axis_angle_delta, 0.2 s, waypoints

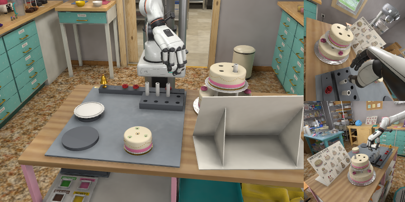R 582 130 182, 0 0 -100, 73 68 0, 28, tips 21 42 177, 34 91 178, 9 91 178, -14 57 94, -31 56 85. Base. Camera 1763 181 694, -86 -11 -50, -12 99 -2

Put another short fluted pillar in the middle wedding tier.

position: -0.7 -3.3 -2.1; rotation: -0.05 0.10 0.99 5.2; thumb: 0.0 0.1 0.0; index: 0.0 0.0 0.1; middle: 0.0 0.0 0.0; ring: 0.0 0.0 0.0; little: 0.0 0.0 0.0
base: 0.0 0.0 0.0
